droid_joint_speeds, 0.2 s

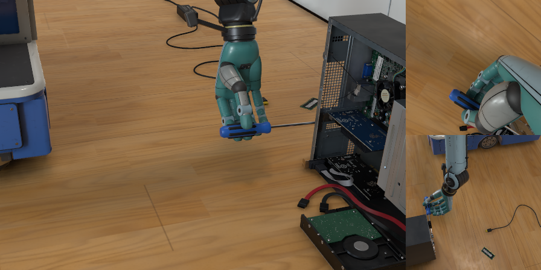R joints -85 84 37 36 -44 30 -54, 433 613 95, 84 -3 -54, -54 1 -84, 21, tips 18 37 148, 25 75 149, 5 76 149, -14 72 145, -32 73 130. Camera 1283 237 573, -83 29 -47, 32 95 3

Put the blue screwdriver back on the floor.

[0.01, -0.01, 0.00, 0.01, 0.02, -0.03, -0.02, 0.95, 0.000, 0.000, 0.000, 0.000, 0.000, 0.000, 0.000, 0.000, 0.000, 0.000, 0.000, 0.000, 0.000, 0.000, 0.000]
